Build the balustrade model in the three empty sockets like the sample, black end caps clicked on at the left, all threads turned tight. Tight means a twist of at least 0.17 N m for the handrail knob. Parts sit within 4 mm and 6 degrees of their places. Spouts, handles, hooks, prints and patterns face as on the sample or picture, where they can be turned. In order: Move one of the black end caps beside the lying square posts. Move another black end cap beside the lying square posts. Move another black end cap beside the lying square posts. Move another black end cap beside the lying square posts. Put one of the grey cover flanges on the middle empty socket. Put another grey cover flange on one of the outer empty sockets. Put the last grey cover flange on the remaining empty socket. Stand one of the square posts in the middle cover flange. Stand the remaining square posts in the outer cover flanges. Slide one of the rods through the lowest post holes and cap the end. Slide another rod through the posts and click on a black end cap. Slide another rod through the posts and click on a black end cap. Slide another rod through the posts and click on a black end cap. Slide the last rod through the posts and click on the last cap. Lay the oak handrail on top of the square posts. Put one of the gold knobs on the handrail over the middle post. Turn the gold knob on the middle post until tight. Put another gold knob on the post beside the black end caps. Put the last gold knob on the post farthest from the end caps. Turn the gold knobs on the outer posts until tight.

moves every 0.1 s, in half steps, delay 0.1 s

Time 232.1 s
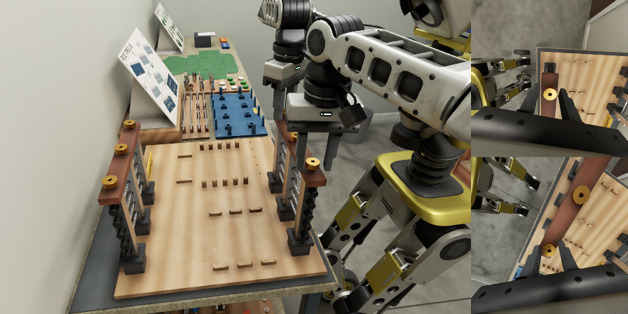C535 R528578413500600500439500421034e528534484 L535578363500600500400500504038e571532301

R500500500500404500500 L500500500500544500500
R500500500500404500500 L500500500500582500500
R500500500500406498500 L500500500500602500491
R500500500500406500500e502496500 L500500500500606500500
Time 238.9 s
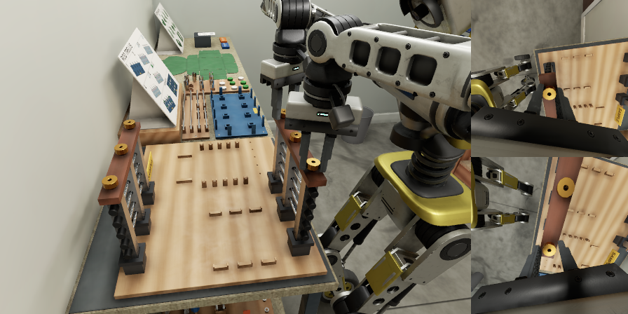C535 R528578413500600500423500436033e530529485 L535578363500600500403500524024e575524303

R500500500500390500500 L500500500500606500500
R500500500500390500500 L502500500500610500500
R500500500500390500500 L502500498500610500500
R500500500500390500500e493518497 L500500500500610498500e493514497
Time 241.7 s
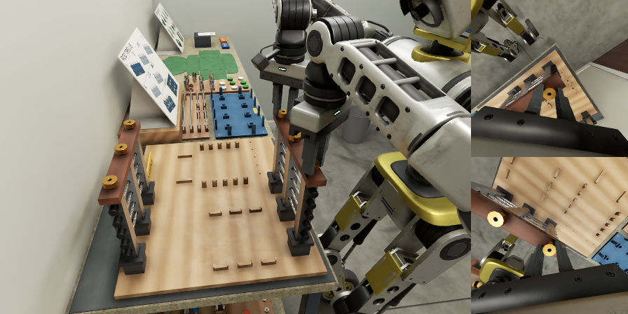C535 R528578413499600500426499567024e535519485 L535579363500600500432500426034e565545301

R500500500498610500500 L500500500500456500500
R500500498498610500500 L500500500500416500500
R500500498500610500500 L500500500500394500500
R500500498498610500500e527468489 L500500500500390500500e509482498
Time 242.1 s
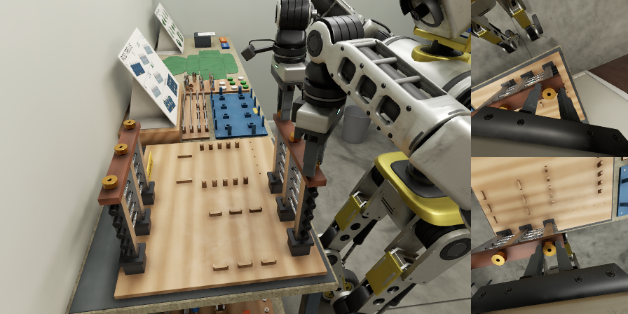C535 R528578413499600500497499600024e539512483 L535579363500600500458500409034e566544301

R500500500498610500500 L500500500500390500500
R500500500498610500500 L500500500500390500500
R500500500500610500500 L500500500502390500500
R500500498500602500500 L500500500500388500500e509484498
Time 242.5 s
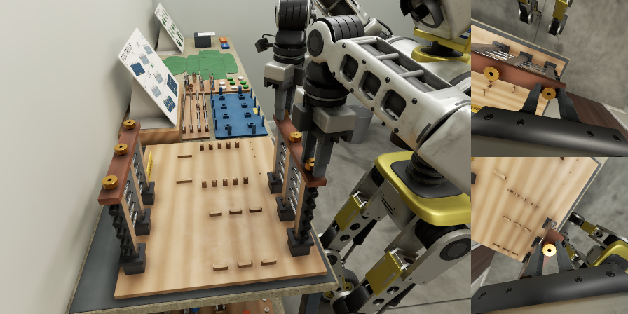C535 R528578413500600500570500571024e545506481 L535579363500600500536500407034e567541301

R500500500500566500500 L500500498500388500500
R500500500500526500510 L500500500500390500500
L500500500500390500500e506486499
R500500500500492500500 L500500500500390500500
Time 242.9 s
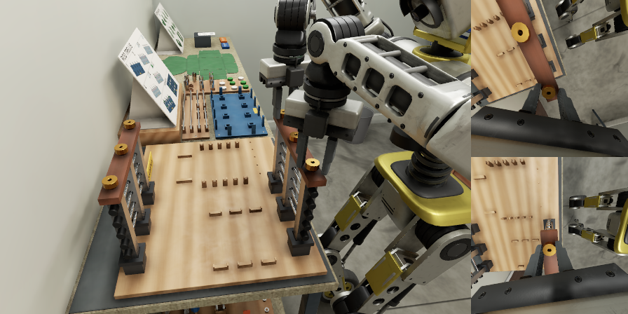C535 R528578413500600500596500529030e549502479 L535579363500600500592500462034e568538300

R500500500500454500500 L500500500500390500500e508482500
R500500500500414500500 L500500500500390500500
R498500500500394500500 L500500500500390500500
R500500500500390500500 L500500500500390500500e508482502
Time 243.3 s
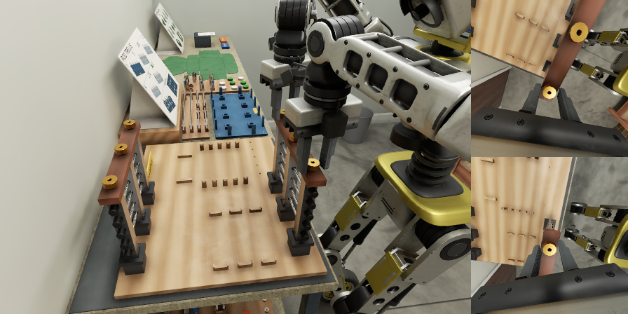C535 R528578413500600500582500557034e546504480 L535579363500600500592500540034e570535301

R500500500500390500500 L500500500500390500500
R500500500500390500500e479530512 L500500500500390502500
R500500500500390500500 L500500500500390500500
R500500500500390500500 L500500500500390500500e507480503
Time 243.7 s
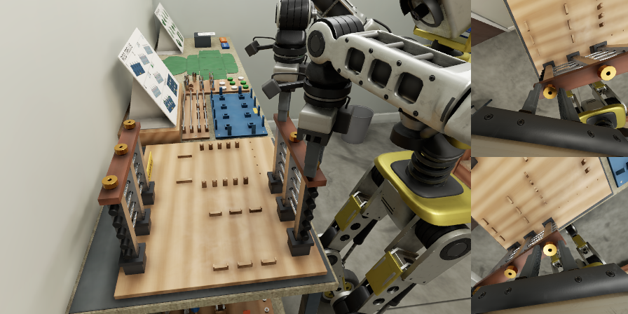C535 R528578413500600500516500599034e540511483 L535579363500600500535500594034e571531301

R500500500500390500500 L500500500500390500500
R500502500500390500500 L500500500500390500500
R500502500500390500500 L500500500500390500500
R500500500500390500500e487526504 L500498500500390500500e509478506
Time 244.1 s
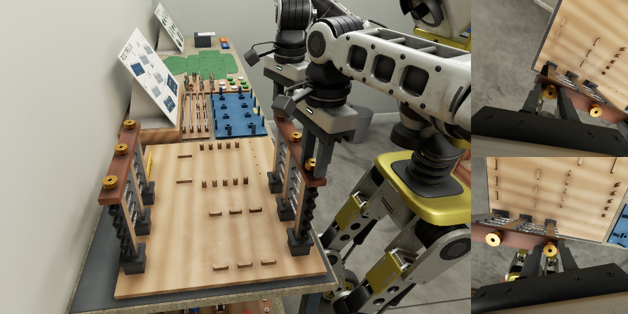C535 R528578413499600500439500580034e536518485 L535579363500600500456500590034e573528301

R500500500500390500500 L500500500500390500500
R500498500500390500500 L500500500500396500500
R500500500500390500500 L500500500500434500500
R500500500500390500500e488524500 L500500500500476500484
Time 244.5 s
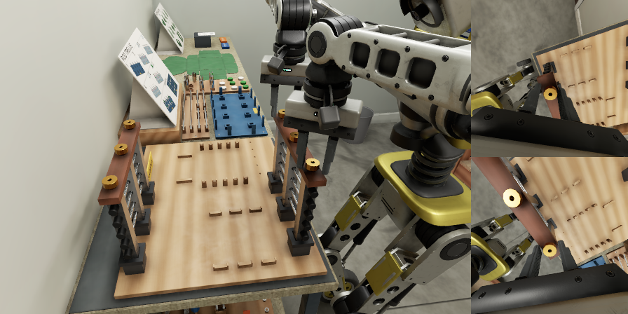C535 R528578413499600500401499512034e532524485 L535579363500600500405500532034e575524302

R500500500500390500500
R500500500500398500500
R500502500500434500500
L500500500500500500492
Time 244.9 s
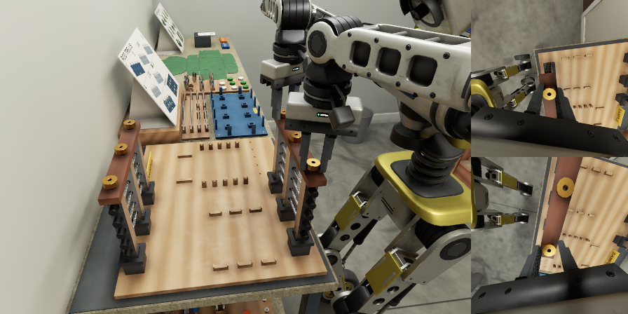C535 R528578413500600499421499438034e530530485 L535578363500600500402500522024e575524303

hold
hold
R500500500502456500500 L500500500500544500500
R500500500502410500500e494514497 L500500500500590500500
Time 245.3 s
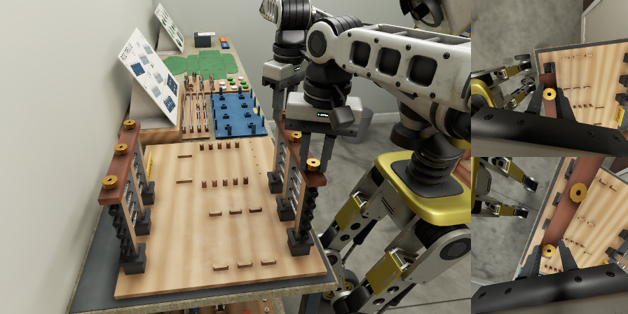C535 R528579413500600499429499430034e529530485 L535578363500600500402500522024e575524303

R500500500500390500500 L500500500500610500500e494514497
R500500500500390500500 L500500500500610500500
R500500500500390498500 L502500500500610500500
R500500500500390498500 L502500500500610500500
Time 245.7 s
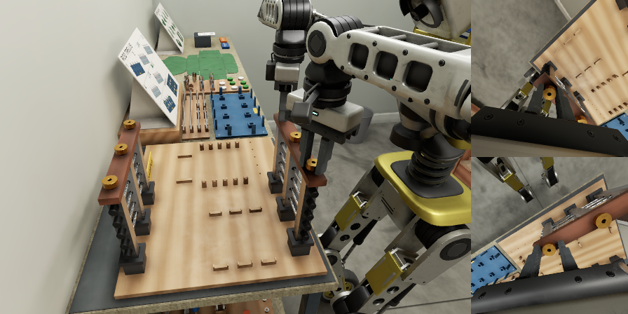C535 R528578413500600500493500400034e528534485 L535579363500600500441500581024e573527302

R500500500500390500500e494516497 L500500500498610498500
R500500500500398500500 L500500500498610498500
R500500500500434500500 L502500498500610500500e496512497
R500500500500474500484 L502500498500610500500
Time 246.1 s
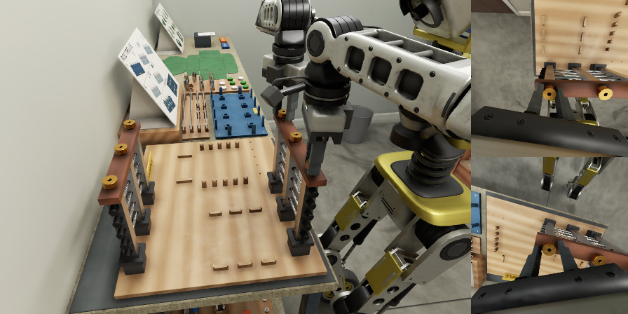C535 R528578413500600500565500424034e526539484 L535579363500600500517500599024e571531301

L500502498500610500500
R500500500500508500500 L500502500498610500500
R500500498500546500500 L500502500498610500500e492514500
R500500498500586500491 L500500500500612500500
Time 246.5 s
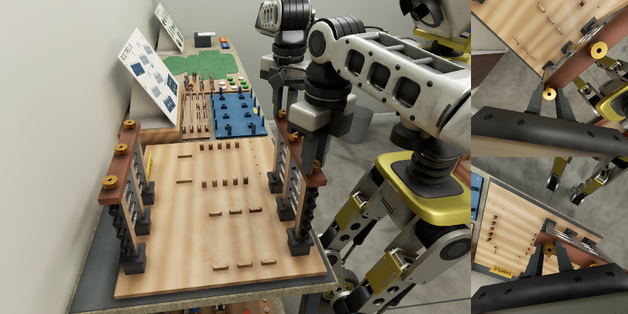C535 R528579413500600500572500431024e526539483 L535579363499600500583501556024e570535300

R500500500500606500500 L500500498500612500500
R500500500500610500500 L500500498500610500500e494512501
R500500500500610500500 L500500500498610500500
R502500498500610500500e509474504 L500502500498610500500
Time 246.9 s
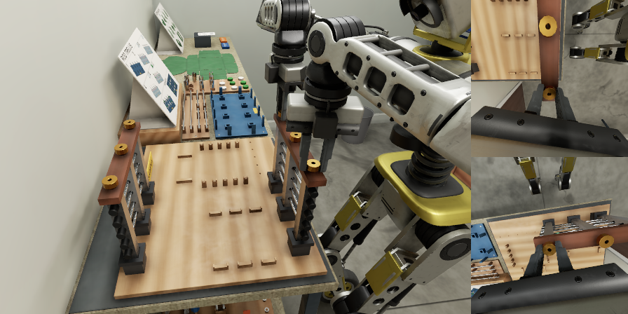C535 R528579413500600500511500401024e527536484 L535579363499600501598501479024e569538300

R500500498500610500500 L500500500500610500500
R500500498500610500500 L500500498500610500500e496512501
R500500498500612500500 L500500498500610500500
R500500498498612500500e512474502 L500500500498610500500
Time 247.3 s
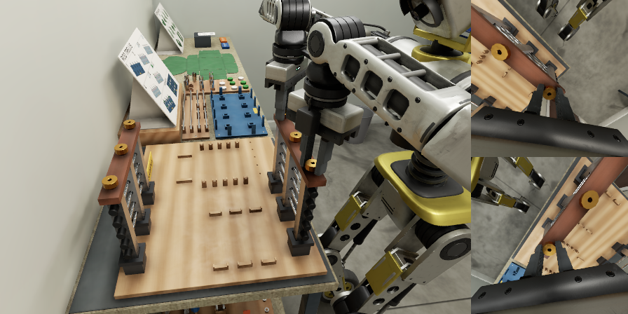C535 R528579413500600500436500423024e529531485 L535579363500600501553501415024e568541300

R500500498498610500500 L500500500498610500500
R500500500498610500500 L500500500498610500500
R500500500500610500500 L500500498500612500500e496510501
R500500500500610500500 L500500498500604500500
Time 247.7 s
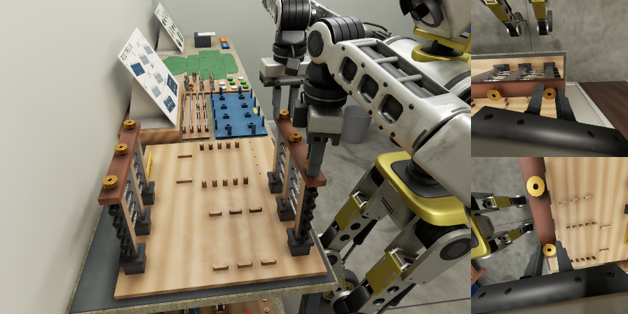C535 R528579413500600500400500493024e532525485 L535579363500600500476500403024e566544301

R500500500500610500500e519468498 L500500500498566500500
R500500500500610500500 L500500500498524500510
R500500500500610500500
R500500500500610500500 L500500500500492500500
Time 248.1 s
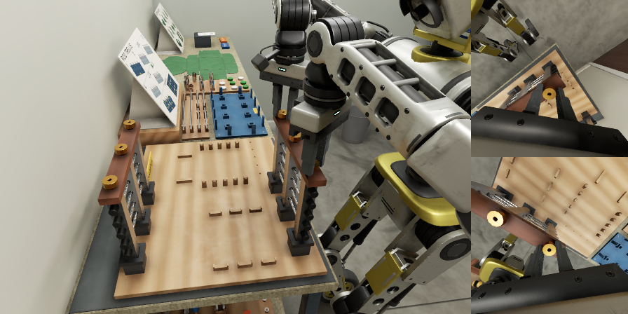C535 R528579413499600500426499567024e535519485 L535579363500600500432500426034e565545301

R500500500498610500500 L500500500500456500500
R500500500498612500500e522466492 L500500500500416500500e507486497
R500500498500610500500 L500500500500394500500
R500500498500610500500 L500500500500390500500
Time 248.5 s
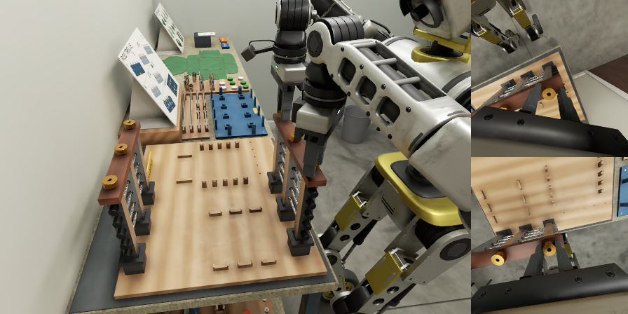C535 R528579413500600500497500600024e539513483 L535579363500600500458500409034e566544301

R500500500498610500500 L500502500500390500500
R500500500498610500500 L500500500500390500500e509484498
R500500500500610500500 L500500500502390500500
R500500500500604500500e530466483 L500500500502388500500
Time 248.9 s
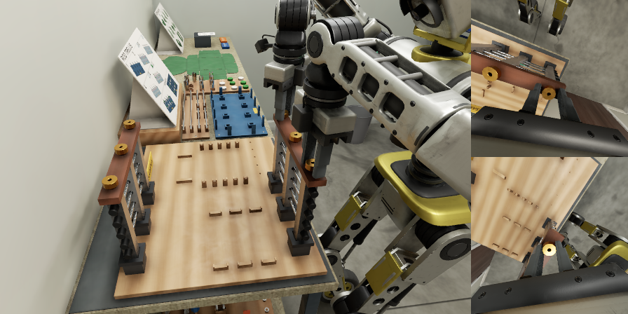C535 R528579413500600501570500571024e544507481 L535579363500600500536500407034e567541300

R500500500500566500500 L500500500500390500500
R500500500500524500510 L500500500500390500500
L500500500500390500500e508482502
R500500500500492500500 L500500500500390500500
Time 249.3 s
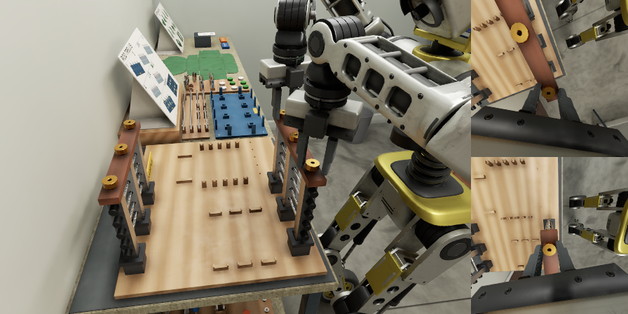C535 R528579413500600500596500529034e548502479 L535579363500600500592500462034e568539300

R500498500500456500500 L500498500500390500500
R500500500500414500500 L500500500500390500500
R498500500500394500500 L498500500500390500500e508482502
R500500500500390500500 L500500500500390500500
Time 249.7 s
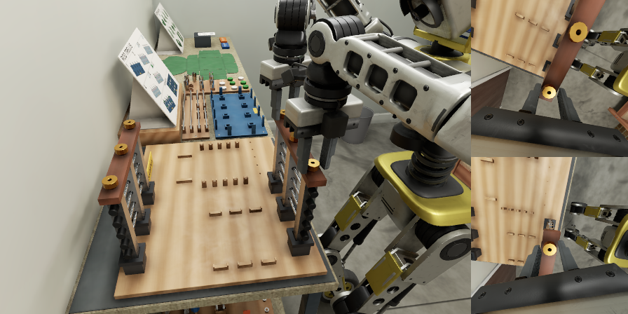C535 R528579413500600500582500557034e545505480 L535579363500600500592500540034e570535300

R500500500500390500500 L500500500500390500500
R500502500500390500500 L500500500500390500500e508482502
R500500500500390500500 L500500500500390500500
R500500500500390500500e482526509 L500500500500390500500
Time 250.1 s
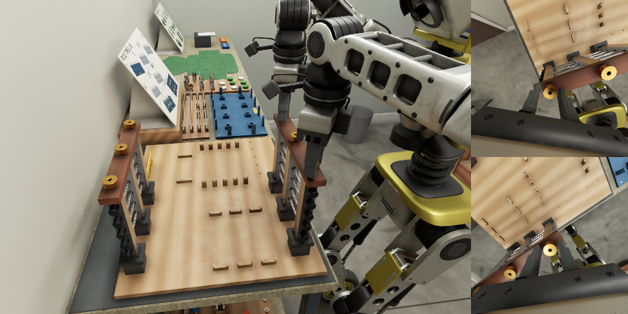C535 R528579413500600500515500599034e540512483 L535579363500600500535500594034e571532301

R500500500500390500500 L500500500500390500500
R500500500500390500500 L500500500500388500500
R500500500500390500500 L500500500500388500500e509480504
R500502500500390500500 L500500500500390500500
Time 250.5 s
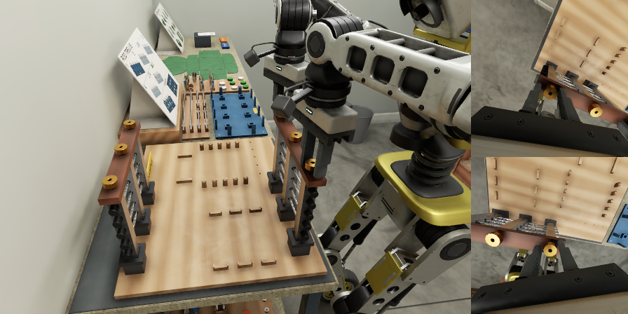C535 R528578413499600500439500580034e535518485 L535579363500600500456500590034e573528301

R500500500500390500500e487524504 L500500500500390500500
R500500500500390500500 L500500500500398500500
R500500500500390500500 L500500500500434500500
R502502500500390498500 L500500500500476500484
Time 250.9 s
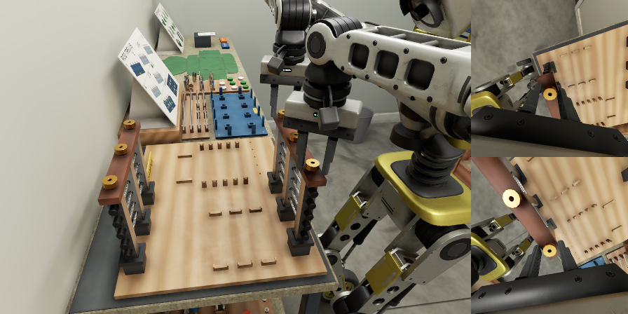C535 R528578413499600500401499511034e532524485 L535579363500600500405500532034e574525302

R500500500500390500500e490524500 L500500500
R500500500500390500500 L500500500500508500500
R500500500500390500500 L500500500500544500500e498502500
R500500500500390500500 L500500500500586500491
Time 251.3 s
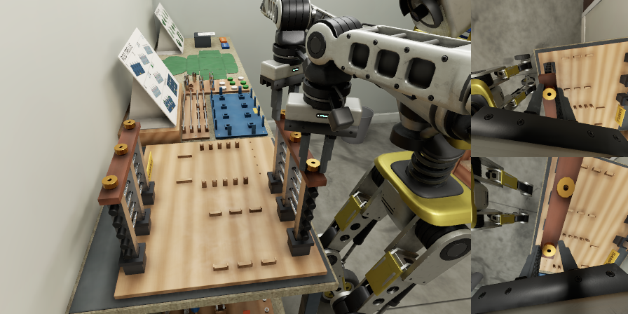C535 R528579413500600500423500436034e530530485 L535579363500600500403500524024e575524302

R500500500500390500500 L500500500500606500500
R500500500500390500500e493518495 L502500500500610500500
R500500500500390500500 L502500500500610500500
R500500500500390500500 L502500500500610500500e494514497
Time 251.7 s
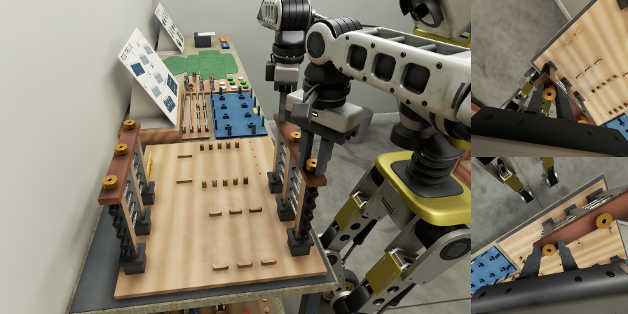C535 R528579413500600500492500400034e528535485 L535579363500600500441500580024e573527302

R502502500500390500500 L500500498500610500500
R500500500500396500500 L500500498500610498500
R500500498500434500500 L500500498500610498500
R500500498500476500484 L500500498500610500500e496512497
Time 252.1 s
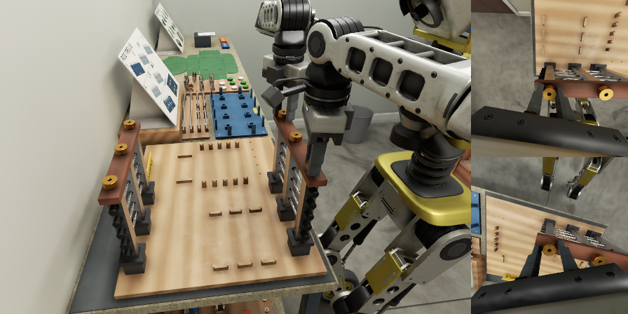C535 R528579413500600500565499424034e526540484 L535579363500600500517500599024e571531301

L502500498500610500500
L502500498500604500500
L500500498500566500500
R500500500502500500492 L500500498500526498500
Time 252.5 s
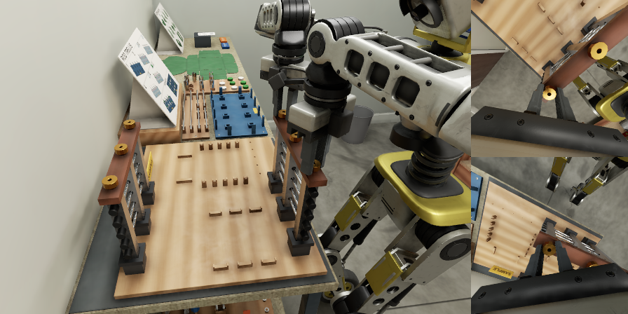C535 R528579413500600500573499432024e526540483 L535579363499600500582501558024e570534301

hold
hold
hold
hold
R500500500500544500500 L502500498500542500500
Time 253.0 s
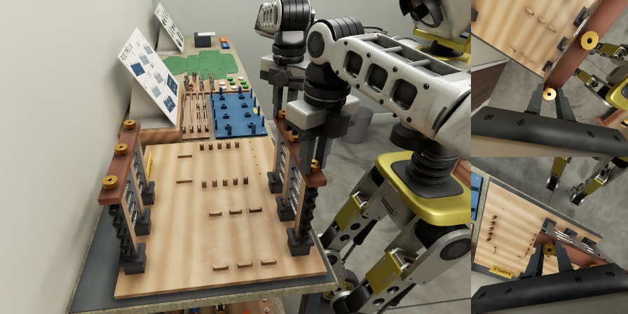C535 R528579413501600500573500432023e526540483 L535579363499600500588500548024e570535300

R500500500500590500500e507478505 L502500498500588500500e496508499
R500500500500610500500 L500500498500608500500
R502500500502610500500 L500500498500610498500
R502500498500610500500 L500500498500610498500
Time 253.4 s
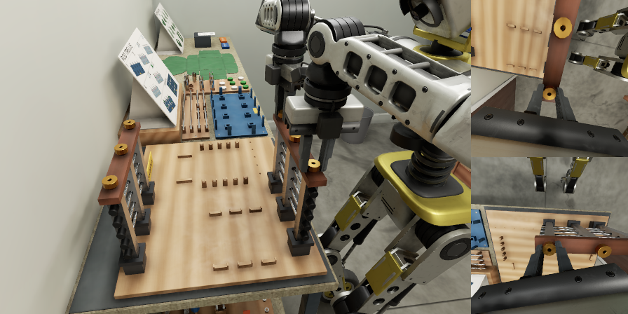C535 R528579413500600499530499405023e527537484 L535579363499600500600501499024e569537300

R500500498500610500500e510474502 L500500498500610500500e494512501
R500500498500610500500 L502500498500610500500
R500500498500610500500 L500500498498610500500
R500500498500610500500 L500500500498610500500
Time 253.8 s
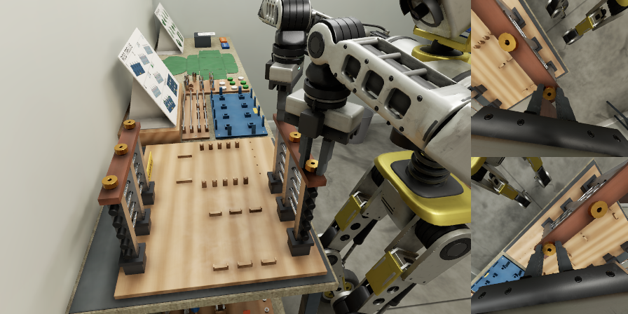C535 R528579413500600500452500412023e529532485 L535579363499600501569501427024e568540300

R500500498498610500500e512474502 L500500500498610500500e493510503
R500500498498610500500 L500500500498612500500
R500500498498610500500 L500500500498612500500
R500500498500610500500 L500500500498610500500e493510503
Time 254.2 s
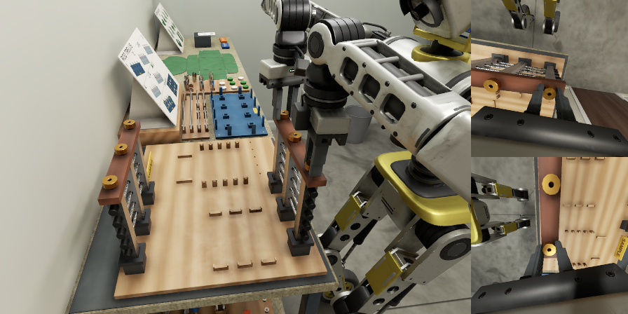C535 R528579413500600500404500473023e531527485 L535579363500600501495501400024e566543300

R500500498500610500500 L500500498500602500500
R500500500498612500500e516470499 L500500498500566500500
R500500500498612500500 L500500500498526500510
R500500500500610500500
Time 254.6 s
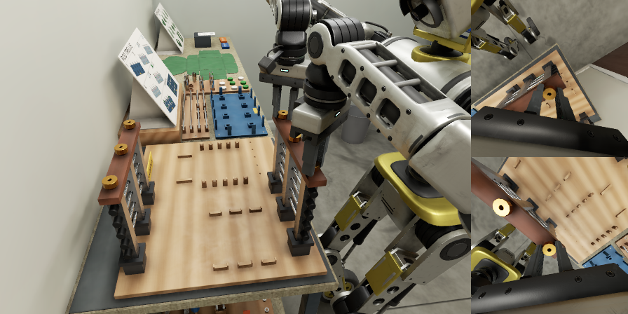C535 R528579413499600500414499551023e534521485 L535579363500600501434500425024e565545301

R500500500500610500500 L500500500500492500500
R500500500498610500500e521468496 L500500500500454500500
R500500500498610500500 L500500500500414500500
R500500500498610500500 L500500500500394500500
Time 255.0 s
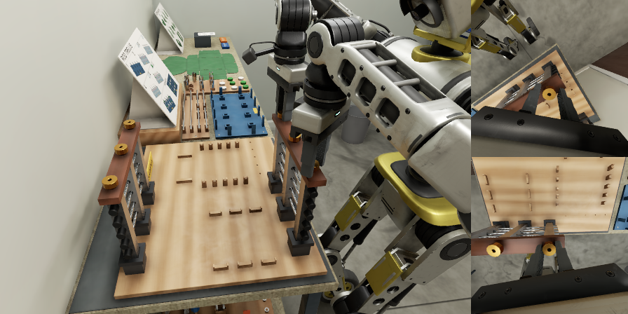C535 R528579413499600501477499597023e537515484 L535579363500600500442500418034e565545301

R500500500498610500500 L500500500502390500500e509486498
R500500500498610500500 L500500500500390500500
R500500502500610500500 L500498500500390500500
R500500502500610500500e529464485 L500500502500390500500e508482500
